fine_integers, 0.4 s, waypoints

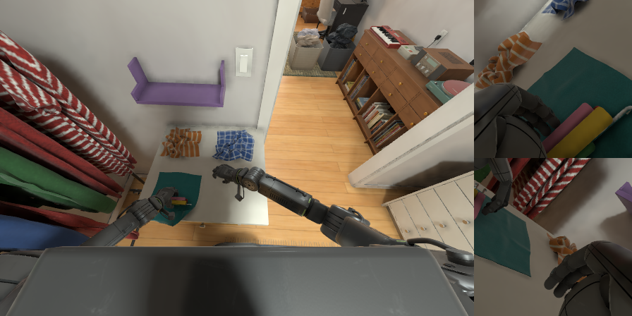R 434 88 887, 16 30 -94, 44 83 34, 30, tips 13 18 104, 18 61 105, 3 61 105, -11 61 103, -23 62 91. L 348 291 847, 1 0 -100, -99 10 -1, 40, tips 13 -13 105, 17 -65 106, 3 -66 105, -10 -66 102, -23 -68 92. Base. Head 0 57. Camera 130 18 1547, 54 -1 -84, 0 -100 1
43362,8818,88735,7289,29249,5093,3036,1260,1789,10450,1762,6085,10534,318,6085,10508,-1076,6143,10259,-2310,6239,9138,34768,29126,84743,-20982,23304,-51,4009,1275,-1286,10465,1745,-6532,10566,309,-6578,10543,-1048,-6600,10220,-2318,-6774,9208,0,0,0,11,9998

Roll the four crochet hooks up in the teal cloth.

43353,8826,88736,7288,29248,5114,3052,1270,1768,10452,1759,6089,10532,320,6090,10505,-1074,6148,10256,-2306,6256,9138,34744,29125,87265,-20980,23305,-54,4076,1286,-1227,10463,1741,-6526,10568,313,-6585,10539,-1045,-6616,10221,-2312,-6793,9206,-1,12,1,13,9992
